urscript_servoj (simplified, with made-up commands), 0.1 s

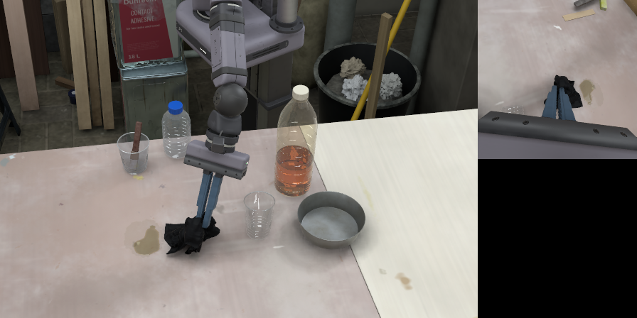R joints -61 52 73 -28 31 42, 432 529 938, 42 27 -87, 62 -78 6, 6. Torso joints 851. Camera 1038 1544 2216, -42 -60 -68, -83 55 2
servoj([-1.0593, 0.9118, 1.2732, -0.4844, 0.5406, 0.7358])
rq_move(244)
set_torso([0.851])

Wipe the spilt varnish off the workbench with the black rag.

servoj([-1.0477, 0.8245, 1.3426, -0.5879, 0.5814, 0.9134])
rq_move(241)
